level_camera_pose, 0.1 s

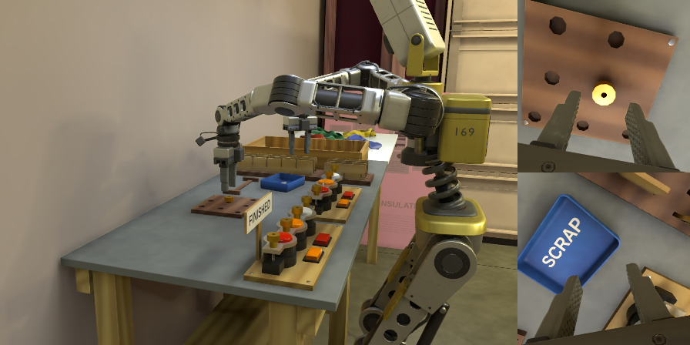R 144 290 1621, 0 100 0, 93 0 36, 46. L -89 350 1365, 0 100 0, 33 0 95, 47. Base. Camera 417, 0 22 97, 100 0 0
R536573655500600500593500536046 L478588591500600500533500595047 B500500500

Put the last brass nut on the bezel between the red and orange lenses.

L478592591
